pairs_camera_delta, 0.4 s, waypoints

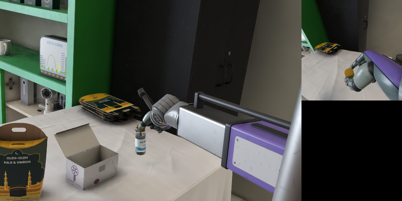R -27 88 1132, -63 51 59, 55 -24 80, 8, tips 15 25 121, 15 64 122, 7 32 75, -8 28 67, -17 30 58. Camera 580, 10 -95 -31

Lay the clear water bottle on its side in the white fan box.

position x=-27 y=-25 z=-29 rotation rx=+2.0 ry=-7.7 rz=-14.4 grip=-8 thumb thumb_x=+1 thumb_y=+14 thumb_z=-4 index index_x=+2 index_y=-15 index_z=-4 middle middle_x=+0 middle_y=+0 middle_z=-3 ring ring_x=+0 ring_y=+0 ring_z=-3 little little_x=+0 little_y=+0 little_z=+0
